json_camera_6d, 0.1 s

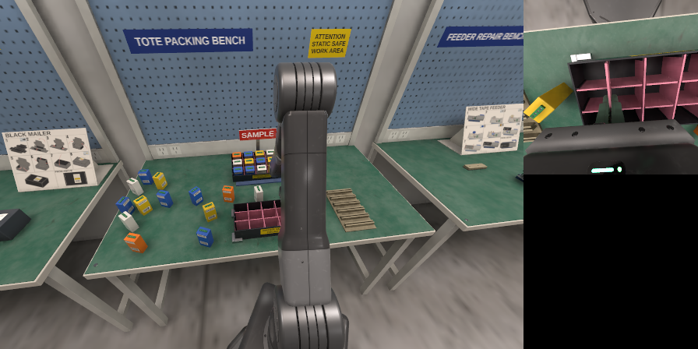R 126 148 849, 0 77 64, -99 8 -10, 2. Base. Camera 727, 0 -77 -63
{"arm": {"position": [0.126, 0.148, 0.849], "rotation": [0.131, 0.631, -0.765, -0.991, 0.080, -0.103], "gripper": 0.002}, "base": [0.000, 0.000, 0.000]}

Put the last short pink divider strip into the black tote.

{"arm": {"position": [0.126, 0.167, 0.865], "rotation": [0.134, 0.628, -0.766, -0.991, 0.084, -0.104], "gripper": 0.000}, "base": [0.000, 0.000, 0.000]}
